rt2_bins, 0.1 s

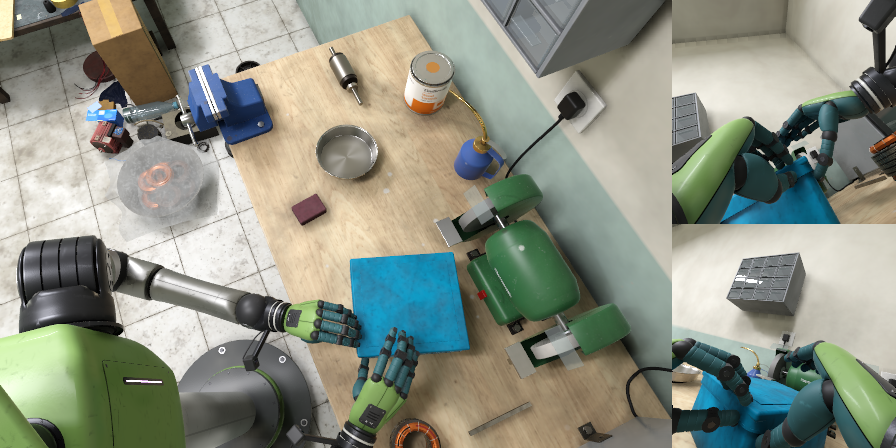R 473 32 118, 42 77 -47, 51 23 83, 96, tips 16 -9 123, 21 106 124, 4 106 125, -13 107 122, -28 104 102. L 427 62 94, 85 -46 -24, -21 12 -97, 8, tips 15 -36 124, 20 -59 125, 4 -60 126, -12 -59 121, -28 -55 109. Camera 380 -16 953, 9 35 -93, 97 -25 -1

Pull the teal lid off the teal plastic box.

0 128 129 128 128 128 128 0 128 128 128 128 128 128 128 128 128 128 128 128 128 128 128 128 127 128 124 131 124 255 128 127 127 128 129 128 128 128 128 128 128 128 129 130 127
